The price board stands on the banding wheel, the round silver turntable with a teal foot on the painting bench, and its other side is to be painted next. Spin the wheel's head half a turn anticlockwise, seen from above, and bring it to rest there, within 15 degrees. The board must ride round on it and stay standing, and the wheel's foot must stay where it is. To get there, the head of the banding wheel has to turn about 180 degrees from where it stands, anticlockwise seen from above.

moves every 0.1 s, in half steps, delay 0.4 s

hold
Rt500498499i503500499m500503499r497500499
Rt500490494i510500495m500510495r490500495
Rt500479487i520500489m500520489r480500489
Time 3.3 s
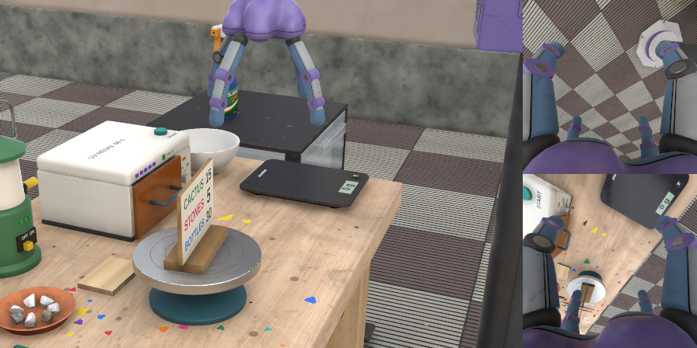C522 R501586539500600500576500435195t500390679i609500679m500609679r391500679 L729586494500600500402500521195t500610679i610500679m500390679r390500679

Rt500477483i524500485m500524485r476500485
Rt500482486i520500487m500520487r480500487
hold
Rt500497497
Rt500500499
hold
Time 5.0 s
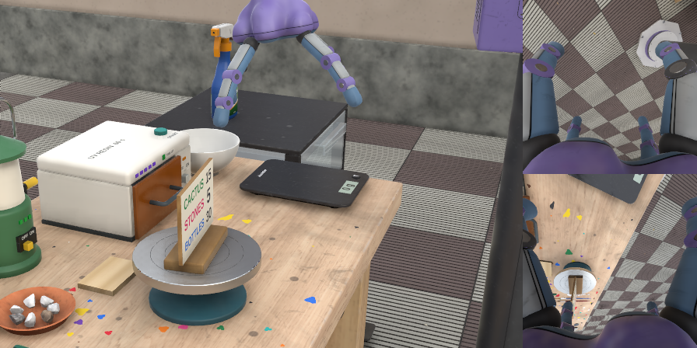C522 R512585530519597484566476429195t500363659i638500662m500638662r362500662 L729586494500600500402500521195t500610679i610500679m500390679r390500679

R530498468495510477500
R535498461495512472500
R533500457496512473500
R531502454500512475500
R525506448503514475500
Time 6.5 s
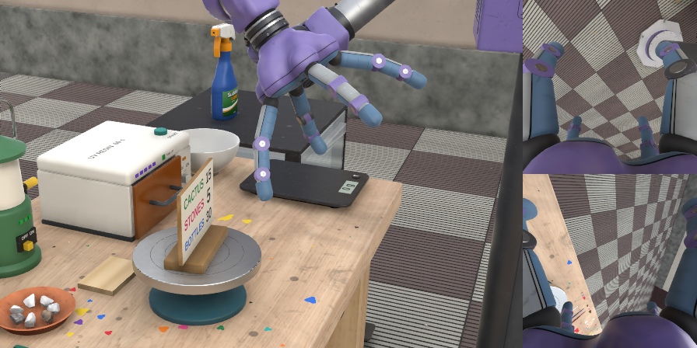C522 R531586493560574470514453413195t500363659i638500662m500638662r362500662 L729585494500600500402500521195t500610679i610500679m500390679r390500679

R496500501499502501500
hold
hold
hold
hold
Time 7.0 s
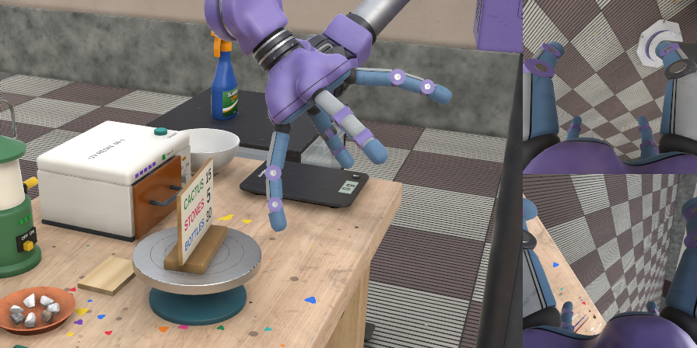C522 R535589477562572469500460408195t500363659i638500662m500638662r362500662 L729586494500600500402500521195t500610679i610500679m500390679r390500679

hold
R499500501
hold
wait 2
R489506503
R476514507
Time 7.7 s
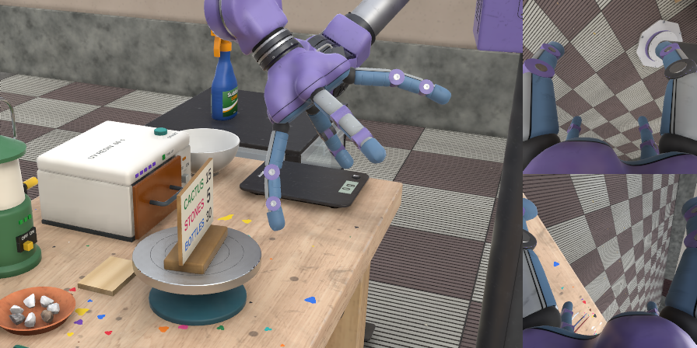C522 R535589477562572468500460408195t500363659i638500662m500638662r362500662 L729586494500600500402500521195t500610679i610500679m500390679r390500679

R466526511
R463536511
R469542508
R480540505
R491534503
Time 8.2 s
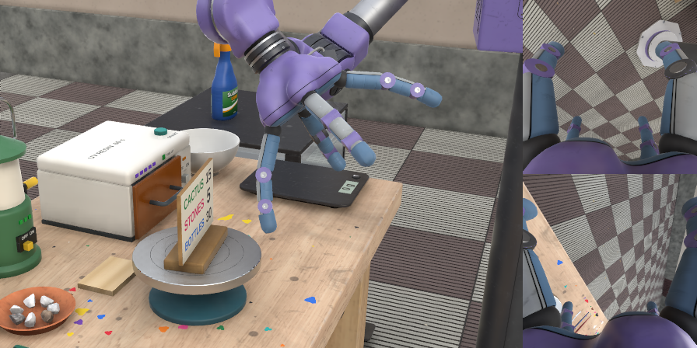C522 R531591478562572468500460408195t500363659i638500662m500638662r362500662 L729586494500600500402500521195t500610679i610500679m500390679r390500679

R496526501
R499520501
R500518500
hold
R500512500r499496499
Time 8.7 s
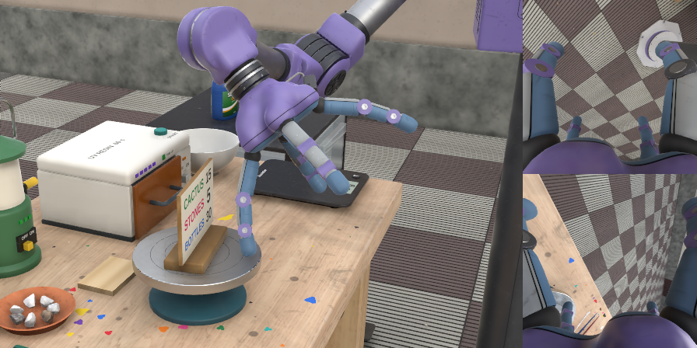C522 R525601480562572468500460408195t500363659i638500662m500638662r362500662 L729585494500600500402500521195t500610679i610500679m500390679r390500679

hold
Rr498495499
Rr498494499
R503508503r498494498
R504504513504502493500r497493498
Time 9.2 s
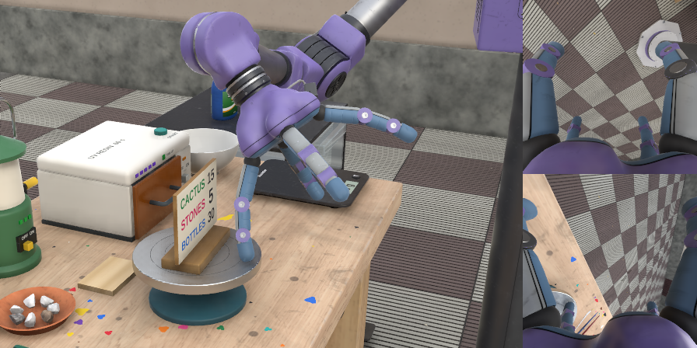C522 R525603480560573468501459409195t500363659i638500662m500638662r363503662 L729586494500600500402500521195t500610679i610500679m500390679r390500679

R505502526
R501502538504504493500r497495498
R495504547503506494500r496496497
R488506551
R484504549502504493500
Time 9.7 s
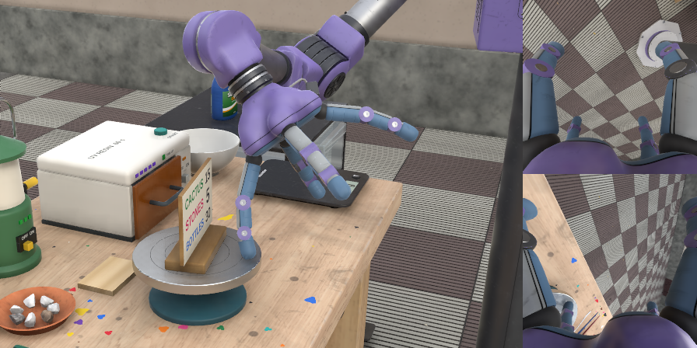C522 R526603481560573468501459409195t500363659i638500662m500638662r363501662 L729586494500600500402500521195t500610679i610500679m500390679r390500679

R477504545502504493500r496499497
R468504542503504494500
R461504537503504494500
R457504530502504493500r499499499
R453504523
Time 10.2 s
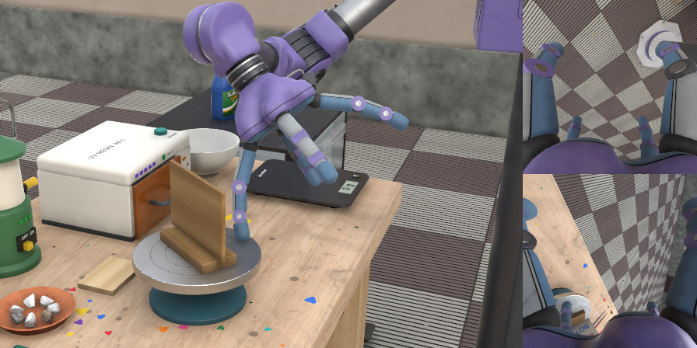C522 R524602492559573466497459409195t500363659i638500662m500638662r362498661 L729586494500600500402500521195t500610679i610500679m500390679r390500679

R449504516503504494500
R448504506503506494500r500498499
R446504496503506494500
R446504488501506496500
R449506479
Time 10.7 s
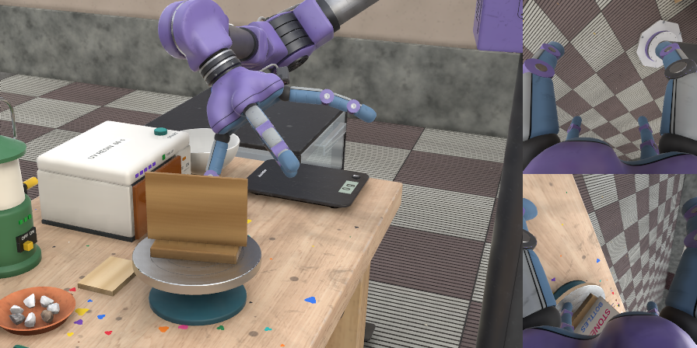C522 R512602501558573464495459409195t500363659i638500662m500638662r361500661 L729585494500600500402500521195t500610679i610500679m500390679r390500679

R452506471503506497500r496497497
R457504464r495496497
R463504458503506497500r494496496
R470504457501506496500
R479506461
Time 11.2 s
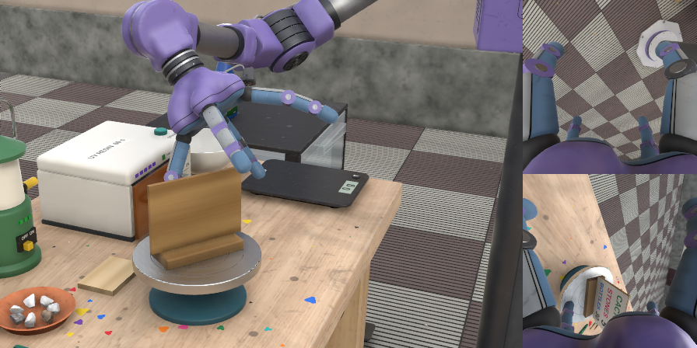C522 R498602498557572462491459409195t500363659i638500662m500638662r365501663 L729585494500600500402500521195t500610679i610500679m500390679r390500679

R488506470503504497500r495496497
R495506483r495496496
hold
hold
hold
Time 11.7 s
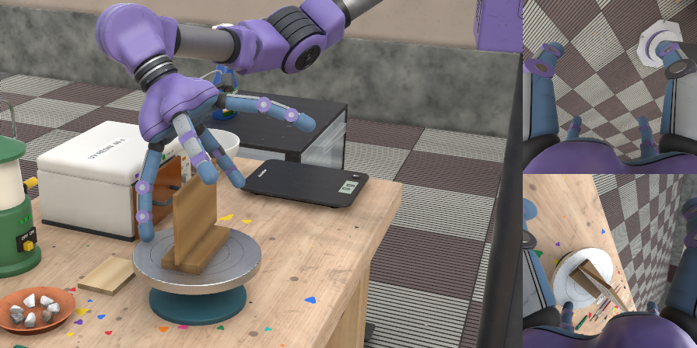C522 R490602488557572460489459410195t500363659i638500662m500638662r363501662 L729586494500600500402500521195t500610679i610500679m500390679r390500679

R499504499
R499502499r494497496
R497498497501502496500
R497496497
R500494497r497500498
R500492497r502503501
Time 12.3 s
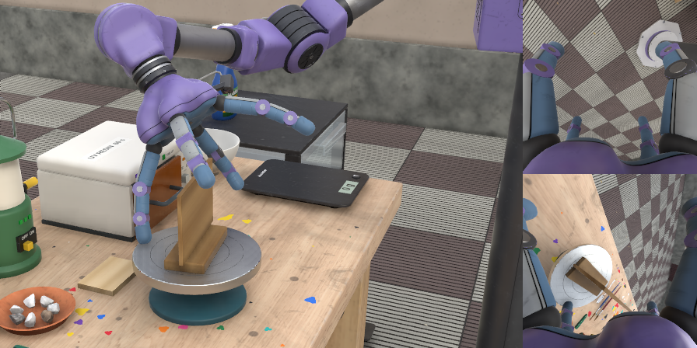C522 R489602486556573460488459409195t500363659i638500662m500638662r363499662 L729586494500600500402500521195t500610679i610500679m500390679r390500679

R499488496r503503502
R497482497r503502502
R491470506
R484458518
R482446536
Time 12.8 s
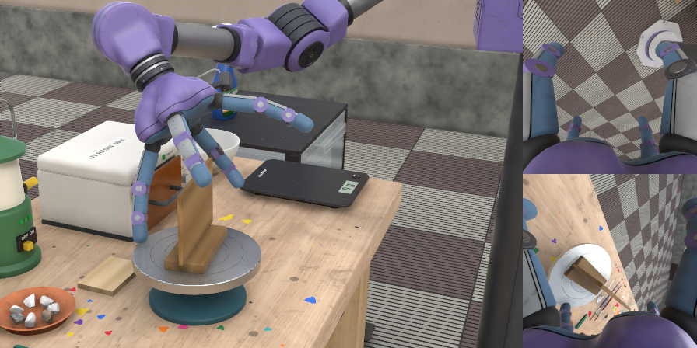C522 R489601486557572460487460409195t500363659i638500662m500638662r358497659 L729586494500600500402500521195t500610679i610500679m500390679r390500679

R485438551
R486436561
R492436563
R495438564
R497438561
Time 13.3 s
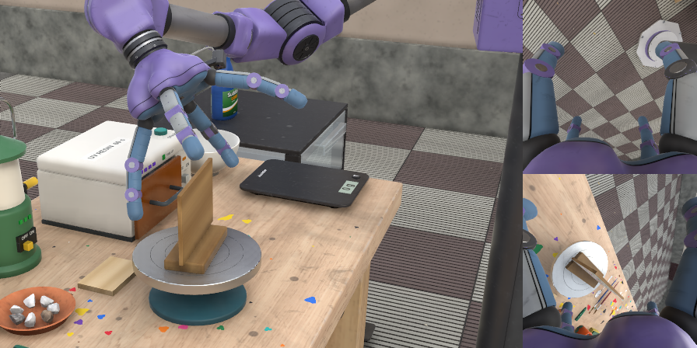C522 R486592489557572460487460409195t500363659i638500662m500638662r361500661 L729586494500600500402500521195t500610679i610500679m500390679r390500679

R499448554
R502460542
R501478524
hold
hold
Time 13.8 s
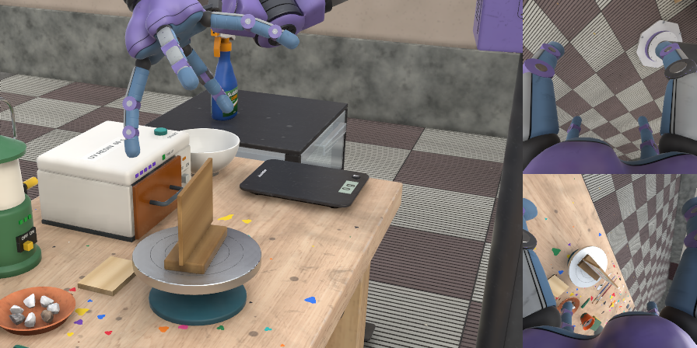C522 R484574506556572460486460409195t500363659i638500662m500638662r361500661 L729586494500600500402500521195t500610679i610500679m500390679r390500679

hold
R500500500
hold
hold
hold
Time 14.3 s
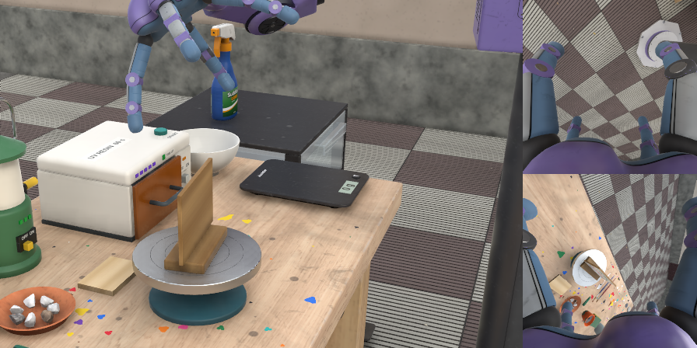C522 R484569511557572460487460409195t500363659i638500662m500638662r361500661 L729586494500600500402500521195t500610679i610500679m500390679r390500679

hold
hold
hold
hold
hold
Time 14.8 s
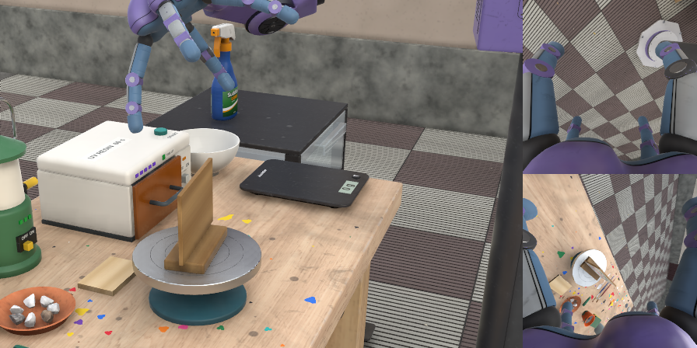C522 R484569511557572460487460409195t500363659i638500662m500638662r361500661 L729586494500600500402500521195t500610679i610500679m500390679r390500679

hold
hold
hold
hold
hold
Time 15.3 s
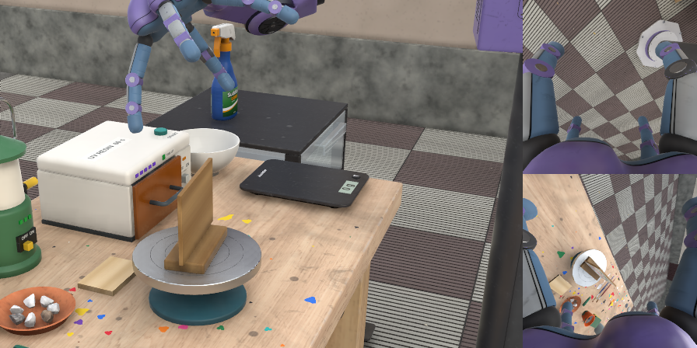C522 R484569511557572460487460409195t500363659i638500662m500638662r361500661 L729586494500600500402500521195t500610679i610500679m500390679r390500679

done
